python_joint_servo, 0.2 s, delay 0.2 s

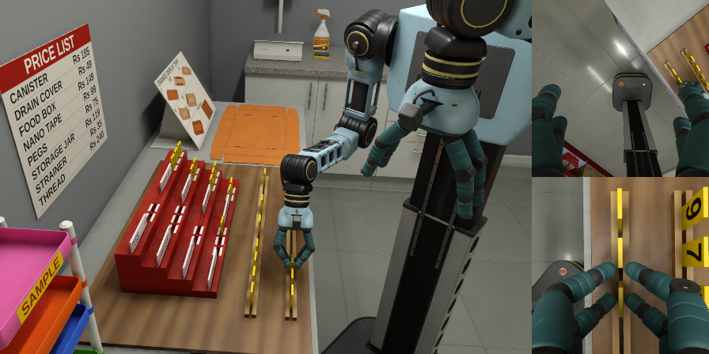R joints -16 5 -6 113 16 -77 56, 395 -164 76, 30 25 -92, 64 -77 0, 8, tips 19 -12 131, 19 12 131, -19 12 131, -19 -12 131. L joints 118 24 -104 70 -65 97 -46, 539 135 491, 0 0 -100, 0 -100 0, 112, tips 19 66 131, 19 -66 131, -19 -66 131, -19 66 131. Torso joints 906. Base. Camera 1027 304 774, -64 -57 -51, -68 73 4
right.servo_j([-0.276, 0.079, -0.096, 1.964, 0.274, -1.338, 0.981])
right.gripper.move(0.008)
right.move_thumb(0.019, -0.012, 0.131)
right.move_index(0.019, 0.012, 0.131)
right.move_middle(-0.019, 0.012, 0.131)
right.move_ring(-0.019, -0.012, 0.131)
left.servo_j([2.065, 0.428, -1.811, 1.223, -1.143, 1.701, -0.801])
left.gripper.move(0.112)
left.move_thumb(0.019, 0.066, 0.131)
left.move_index(0.019, -0.066, 0.131)
left.move_middle(-0.019, -0.066, 0.131)
left.move_ring(-0.019, 0.066, 0.131)
torso.move(0.906)
base.move(0.000, 0.000, 0.000)

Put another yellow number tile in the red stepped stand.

right.servo_j([-0.276, 0.079, -0.096, 1.959, 0.274, -1.333, 0.978])
right.gripper.move(0.000)
right.move_thumb(0.019, -0.005, 0.131)
right.move_index(0.019, 0.006, 0.131)
right.move_middle(-0.019, 0.005, 0.131)
right.move_ring(-0.019, -0.005, 0.131)
